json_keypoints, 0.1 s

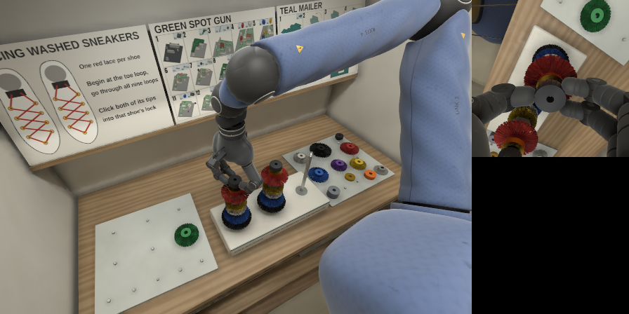R 508 -103 1043, 0 -1 -100, 96 29 -1, 27, tips 0 -28 158, 15 22 159, -15 22 160. Base. Camera 152 131 1542, 61 -41 -68, -57 -82 -2
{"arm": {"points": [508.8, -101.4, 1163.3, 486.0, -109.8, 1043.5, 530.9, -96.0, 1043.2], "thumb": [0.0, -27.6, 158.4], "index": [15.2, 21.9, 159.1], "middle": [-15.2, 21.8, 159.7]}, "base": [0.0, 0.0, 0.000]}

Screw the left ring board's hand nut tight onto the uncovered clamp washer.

{"arm": {"points": [509.4, -101.1, 1162.5, 493.5, -107.6, 1042.7, 524.6, -97.9, 1042.4], "thumb": [0.0, -21.6, 156.4], "index": [15.2, 18.9, 158.1], "middle": [-15.2, 17.8, 158.7]}}
